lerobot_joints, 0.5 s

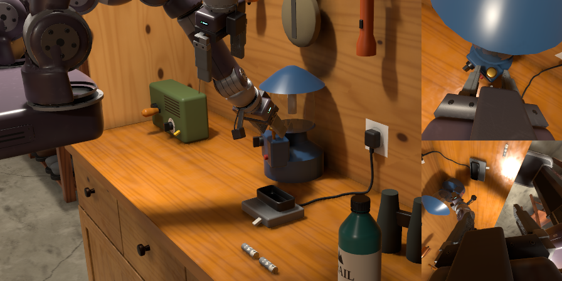R joints 10 10 4 128 32 39 32, 379 -171 1258, 12 31 -94, -91 -35 -24, 94. L joints -24 76 0 77 77 -31 -40, 633 51 1009, 65 25 -72, 35 -94 -1, 49. Torso joints 932. Camera -208 -1268 1538, 42 84 -33, 88 -47 -6
{"right_j1.pos": 10.2, "right_j2.pos": 9.5, "right_j3.pos": 4.0, "right_j4.pos": 127.8, "right_j5.pos": 31.7, "right_j6.pos": 39.0, "right_j7.pos": 32.2, "right_grip.pos": 100, "left_j1.pos": -24.5, "left_j2.pos": 76.3, "left_j3.pos": -0.2, "left_j4.pos": 77.5, "left_j5.pos": 77.2, "left_j6.pos": -30.7, "left_j7.pos": -39.8, "left_grip.pos": 52, "t1.pos": 932.4}

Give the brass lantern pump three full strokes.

{"right_j1.pos": 10.2, "right_j2.pos": 9.6, "right_j3.pos": 4.0, "right_j4.pos": 127.8, "right_j5.pos": 31.7, "right_j6.pos": 39.0, "right_j7.pos": 32.2, "right_grip.pos": 100, "left_j1.pos": -23.9, "left_j2.pos": 77.6, "left_j3.pos": -0.9, "left_j4.pos": 75.7, "left_j5.pos": 78.1, "left_j6.pos": -30.1, "left_j7.pos": -41.6, "left_grip.pos": 10, "t1.pos": 932.3}
